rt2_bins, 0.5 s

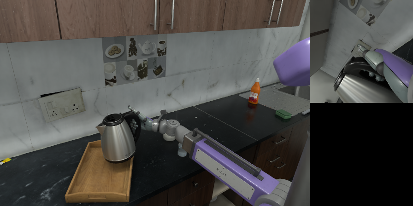R 681 274 251, 7 99 9, 100 -7 -1, 0, tips 65 95 80, 21 41 83, 5 34 73, -11 30 65, -28 38 69. Camera -170 669 763, 76 -50 -41, -54 -84 2

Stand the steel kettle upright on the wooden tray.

0 135 173 94 137 128 129 255 128 128 128 128 128 128 128 128 128 128 128 128 128 128 128
